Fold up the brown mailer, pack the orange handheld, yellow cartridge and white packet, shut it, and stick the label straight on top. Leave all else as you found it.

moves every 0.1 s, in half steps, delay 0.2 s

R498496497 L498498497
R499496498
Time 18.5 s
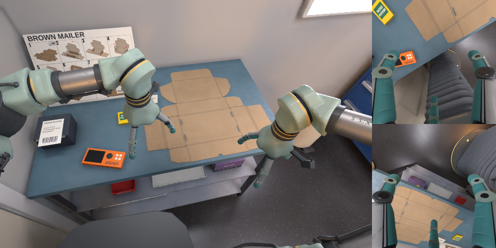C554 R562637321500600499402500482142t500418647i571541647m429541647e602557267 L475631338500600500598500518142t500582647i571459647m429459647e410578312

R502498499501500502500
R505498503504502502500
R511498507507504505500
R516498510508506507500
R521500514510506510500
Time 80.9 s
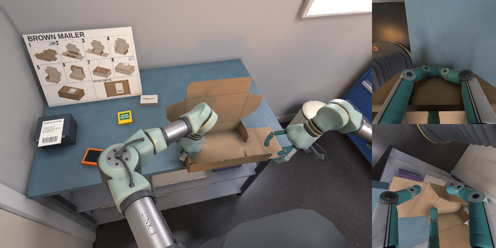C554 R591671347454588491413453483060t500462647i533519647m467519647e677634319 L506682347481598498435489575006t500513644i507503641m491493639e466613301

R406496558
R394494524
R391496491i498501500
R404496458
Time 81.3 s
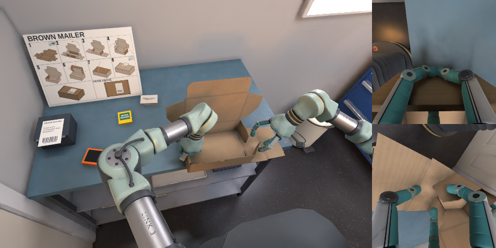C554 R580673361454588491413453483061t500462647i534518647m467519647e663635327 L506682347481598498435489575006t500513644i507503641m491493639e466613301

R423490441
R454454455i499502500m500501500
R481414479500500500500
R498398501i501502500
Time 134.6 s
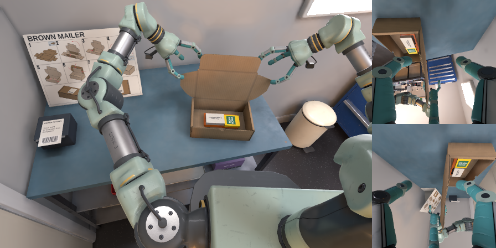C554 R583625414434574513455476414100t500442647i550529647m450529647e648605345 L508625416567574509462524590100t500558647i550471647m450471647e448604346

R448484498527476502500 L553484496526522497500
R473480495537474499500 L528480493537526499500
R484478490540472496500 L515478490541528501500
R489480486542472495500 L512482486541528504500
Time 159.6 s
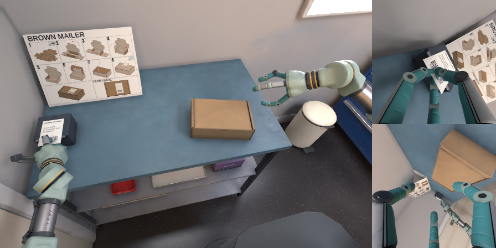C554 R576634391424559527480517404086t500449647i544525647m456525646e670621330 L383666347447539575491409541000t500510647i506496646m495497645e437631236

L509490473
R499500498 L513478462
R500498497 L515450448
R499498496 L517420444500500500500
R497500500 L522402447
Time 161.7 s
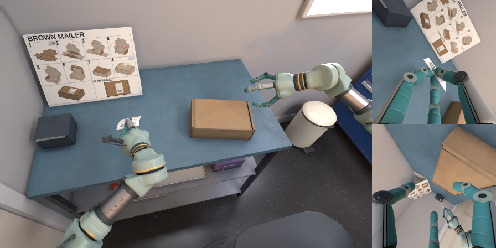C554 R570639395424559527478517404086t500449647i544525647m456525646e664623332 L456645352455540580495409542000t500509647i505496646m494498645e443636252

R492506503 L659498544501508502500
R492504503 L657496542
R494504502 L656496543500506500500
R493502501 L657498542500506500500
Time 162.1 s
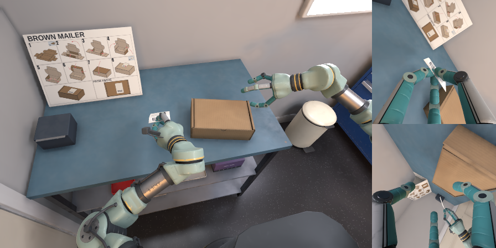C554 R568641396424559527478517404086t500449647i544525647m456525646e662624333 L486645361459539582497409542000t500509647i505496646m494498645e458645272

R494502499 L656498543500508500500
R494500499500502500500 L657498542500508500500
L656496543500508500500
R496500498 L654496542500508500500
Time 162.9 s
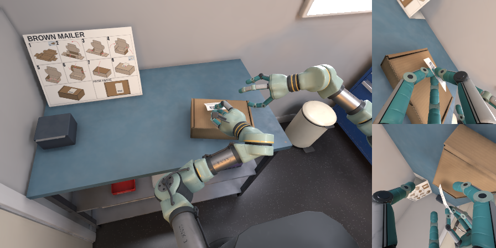C554 R567642397424559528477517404086t500449647i544525647m456525646e661625334 L535645376465540585500409542000t500509647i505497646m494498645e501650300

hold
hold
hold
hold
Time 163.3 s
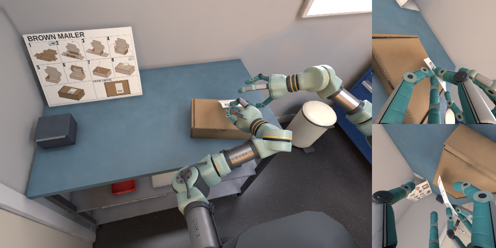C554 R566643397424559528477516404086t500449647i544525647m456525646e660625334 L550645380466539586500409542000t500509647i505496646m494498645e510649304

hold
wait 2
L495498497
hold
hold
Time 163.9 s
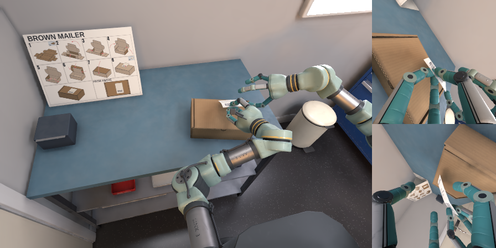C554 R566643397424559528477516404086t500449647i544525647m456525646e660625334 L550645380467539586500409542000t500509647i505496646m494498645e510649304

hold
R492498496 L496506495500508503500
R483500495 L495516497501514507500
R472502494 L492526493501516507500
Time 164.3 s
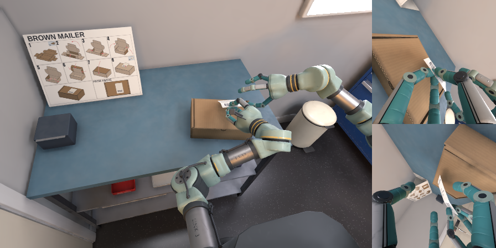C554 R566643397424559528477516404086t500449647i544525647m456525646e660625334 L549645380467539586500409542000t500509647i505497646m494498645e510649303

R462504494 L491534492499514508500
R457506493 L496534485494510505500
R455506495 L498534481487506503500
R452506494 L500534480480502500500
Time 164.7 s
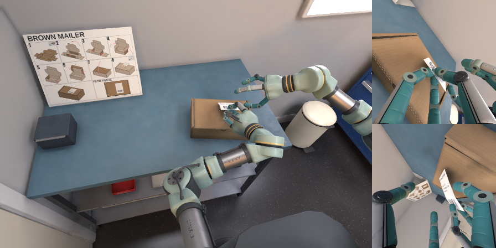C554 R563643397424559528477516404086t500449647i544525647m456525646e658625334 L549649379472538588507409542000t500509647i505496646m494498645e504648302

R449506494 L498532481474500500500
R449508494 L499530486467500500500
R449508494 L498524491464500500500
R455512495 L500520497464500500500
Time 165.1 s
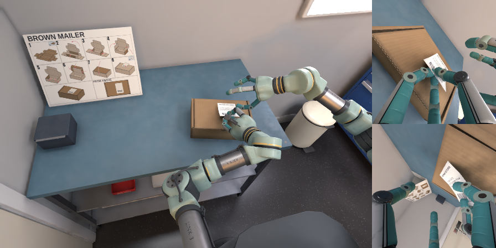C554 R555645396424559528477516404086t500449647i544525647m456525646e652626336 L549656377474546585509414550000t500509647i505496646m494498645e503651301

R461514495 L500514500469500499500
R471520495
R481522495 L499500498490500500500
R491522495
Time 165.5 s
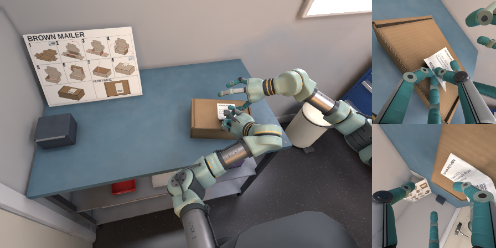C554 R547648396424559528477516404086t500449647i544525647m456525646e646627337 L549661376474564573509427567000t500509647i505497646m494498645e507650302

R495522494
R499520496
R499520496
R499518496
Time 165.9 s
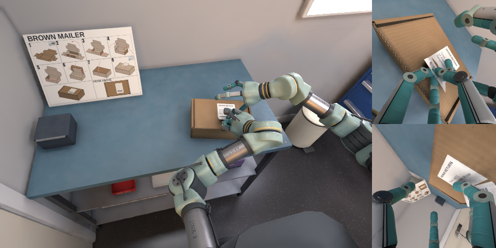C554 R545651396424559528477516404086t500449647i544525647m456525646e644629337 L549661376474565571510429569000t500509647i505497646m494498645e508650303

R499516496 Li491506494
hold
Ri505502500
Ri508502500
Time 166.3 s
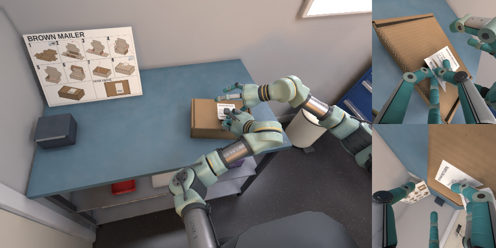C554 R546654395424559528477516404082t500449647i539524646m456525646e645631336 L549661376473565571510429569000t500509647i505497646m494498645e508650303

Ri510503500
Ri511503501
Ri512504501
R498508497i513504501 L498496497501500494500t500496498i495503497m505502497
R498512497i514505501 L496496498500500487500t500501500i499500500m501500500
R498514497i515505501 L496494498500500480500t500502500i501499500m499499500
Ri517505501 L496492498500500477500t500503500i502499500m498499500
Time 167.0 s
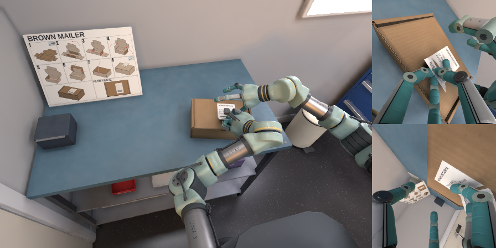C554 R545654395424559528477516404082t500449647i538524646m456525646e644631336 L549661376473565571510429569000t500509647i505497646m494498645e508650303

Ri518506500 L497492492500500480500t500503500i503498500m497498500
Ri520506500 L498492484t500507500i508496500m493495500
Ri521507500 L499490473i508496500m491495500
Ri522507500 L503488462i507497500m491495499
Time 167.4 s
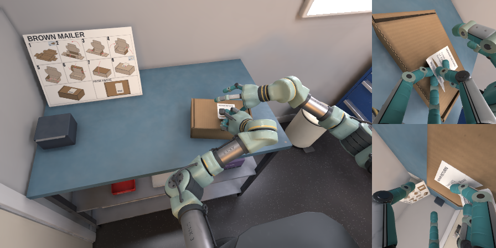C554 R545654395424559528477516404082t500449647i538523646m456525646e644631336 L548660376481568571501428569005t500513647i507495646m491496646e505650302

Ri523507500 L504482454m493496499
Ri523505500 L499474447i502499501
Ri523504500 L496470452m500499498
Ri525500500 L498474466m504500497
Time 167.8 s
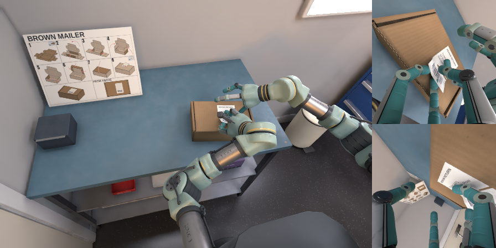C554 R545654395424560527477516404084t500449647i539529646m456525646e644631336 L548660372482568571499428569023t500519647i515491646m480489648e504652300

Ri526497499 Lm507502496
R500518503506500501500i527495499 Lm509503496
Ri527495499 Lm505502499
Ri527495498 Lm502501501
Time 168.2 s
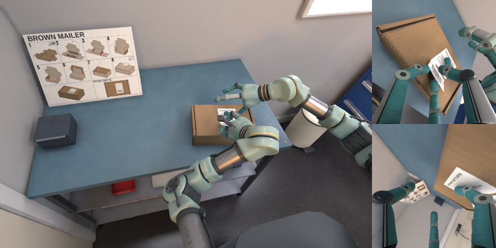C554 R545654395424560527477515404086t500449647i539533646m456525646e644631336 L547656366482568571499428569026t500519647i516490647m479488647e504654299

Ri527495498
Ri527494498
Ri528493498 L500500500
Ri528492498 L501502502
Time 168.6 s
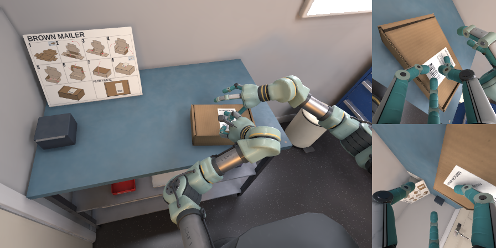C554 R545653394424559527477515404086t500449647i541531647m456525646e644631336 L547656366483568571499428569022t500519647i516490647m483490646e504653299

Ri529492497 Lm500501500
Ri528494497
Ri528493497
Ri529493497
Ri529492497
Ri529492497 L497498500t500503500i502499500m498499501
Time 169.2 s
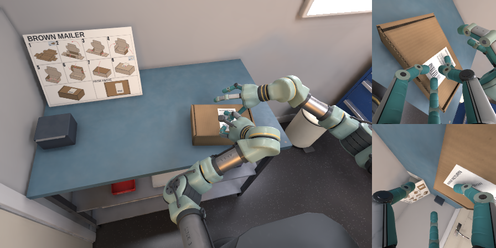C554 R544653394424559527477514404086t500449647i542528647m456525646e644631336 L547656366483568571499428569022t500519647i516490647m483491646e504653299

R505514506i530492496 L488492491t500511500i509495500m491495501
R505502506i530492496 L477484480t500519500i516491500m484491500
R505496506504494499500 L451472470e451490490
R505492506504488499500i527497496 L422464465e407460489
R503502508504488499500i523500497 L393462470e372440479
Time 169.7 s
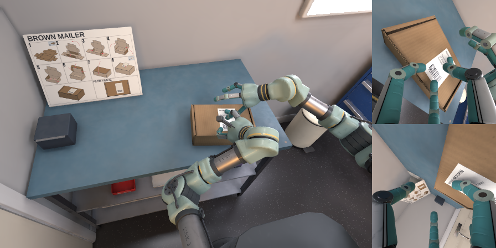C554 R544652395424559527477515404087t500449647i548520646m456525646e644631337 L545655364483568571499428569047t500533647i526485647m473485647e503654299

R503514508i518503497 L376468478e368448464
R502522506i514504498 L368474487e384470449
R502526506i513504499 L367476492e400488441
R501526504i512504499 L385480496e422496446
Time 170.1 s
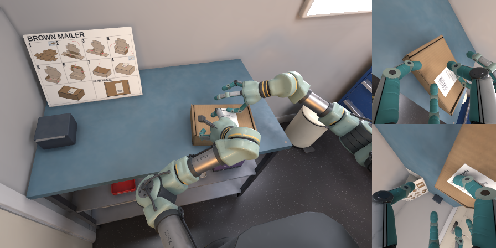C554 R545651395423559524482516403091t500449647i555518646m456525646e643629337 L531650360483568571499428569059t500538647i532481647m467481646e486646296

R500524503i512504499 L412484498
R498514497i512504500 L446490499
R497500490i512505500 L473494501
R499496463
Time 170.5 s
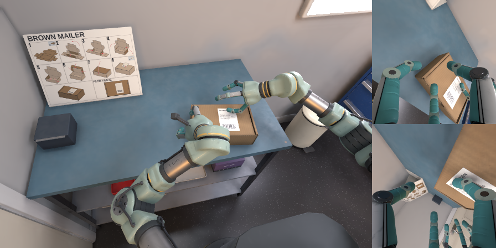C554 R545652396423560524483516403088t500449647i550520646m456525646e643629337 L511647359483568571499428569060t500538647i532481647m467481646e471645287

R501494430i510507500
R505498402i507508500
R508504390i505509500
R507514408i503507500
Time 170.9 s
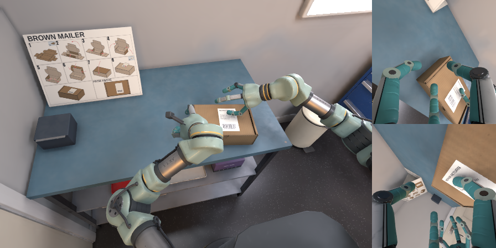C554 R545651390423560524483517403090t500449647i553520647m456525646e646629337 L507647360483569571499428570060t500538647i532481647m467481646e469644285

R505524435i501506500
R502528463i502503500
R500530480i504505500
Ri507508500
